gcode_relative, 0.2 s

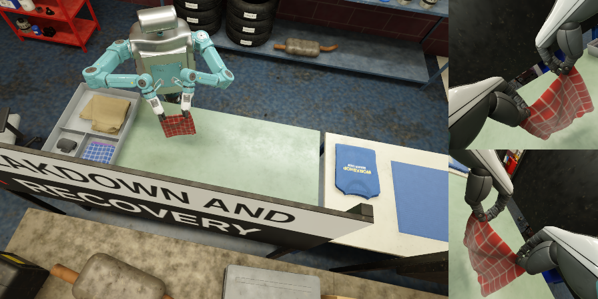R 517 -68 347, -1 8 -100, 98 19 0, 0, tips 17 47 122, 21 58 126, 3 52 123. L 519 58 349, -1 -8 -100, -98 19 0, 0, tips 15 -44 122, 16 -59 125, 4 -57 124. Base. Camera 1402 27 1585, -44 14 -89, 22 98 5

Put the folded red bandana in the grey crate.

T1 G91 G1 X0.0 Y0.0 Z0.0 A0.0 B0.0 C0.0 S0.2
M100 (base) -4.9 -7.9 -0.8
